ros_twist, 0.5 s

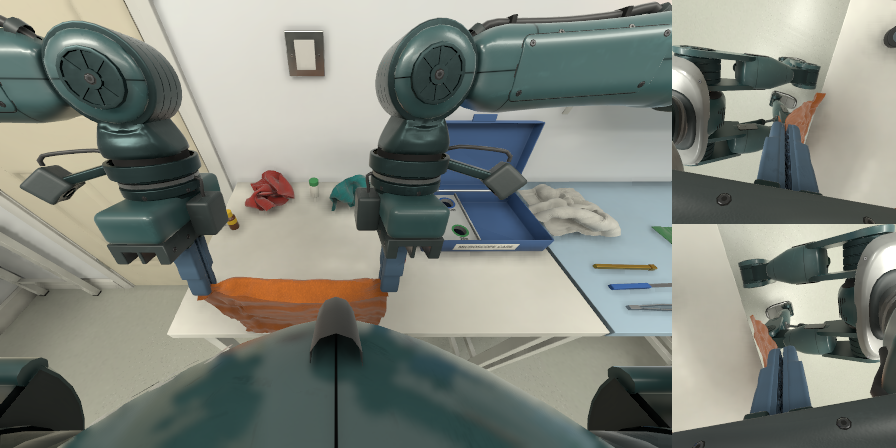R 245 -65 236, -33 1 -95, -95 -1 33, 2. L 241 163 235, -31 0 -95, 95 0 -31, 2. Base. Head 0 48. Camera 108 0 489, 67 0 -74, 0 -100 0

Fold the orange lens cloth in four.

right_twist: {linear: {x: -0.029, y: 0.000, z: -0.013}, angular: {x: 0.00, y: 0.08, z: 0.00}}
right_gripper: {position: 0.000}
left_twist: {linear: {x: -0.029, y: 0.000, z: -0.015}, angular: {x: 0.00, y: 0.09, z: 0.00}}
left_gripper: {position: 0.000}
cmd_vel: {linear: {x: 0.000, y: 0.000}, angular: {z: 0.000}}
head: {pan: 0.00, tilt: 0.00}
